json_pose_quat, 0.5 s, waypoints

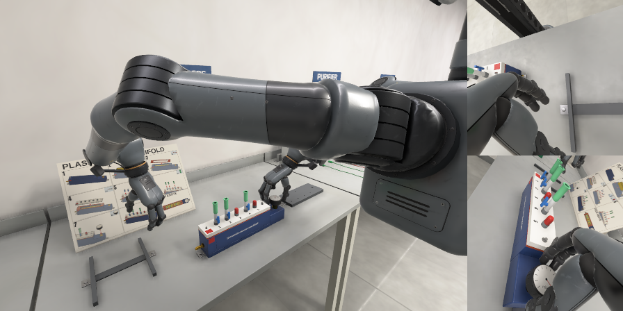R 477 48 85, 1 -1 -100, 27 96 -1, 54, tips 17 11 124, 27 81 125, 6 82 125, -13 40 66. L 527 515 133, 37 23 -90, 67 60 44, 72, tips 17 -2 124, 28 -91 125, 6 -91 125, -13 -41 67. Base. Camera -87 522 491, 84 -44 -30, -47 -88 -2
{"right": {"position": [0.477, 0.048, 0.085], "rotation": [0.008, 0.136, 0.991, -0.006], "gripper": 0.054, "thumb": [0.017, 0.011, 0.124], "index": [0.027, 0.081, 0.125], "middle": [0.006, 0.082, 0.125], "ring": [-0.013, 0.040, 0.066]}, "left": {"position": [0.527, 0.515, 0.133], "rotation": [0.124, 0.406, 0.886, 0.189], "gripper": 0.072, "thumb": [0.017, -0.002, 0.124], "index": [0.028, -0.091, 0.125], "middle": [0.006, -0.091, 0.125], "ring": [-0.013, -0.041, 0.067]}, "base": [0.000, 0.000, 0.000]}

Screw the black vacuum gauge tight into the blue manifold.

{"right": {"position": [0.479, 0.047, 0.086], "rotation": [0.007, -0.101, 0.995, -0.007], "gripper": 0.053, "index": [0.026, 0.082, 0.125], "ring": [-0.013, 0.041, 0.066]}}
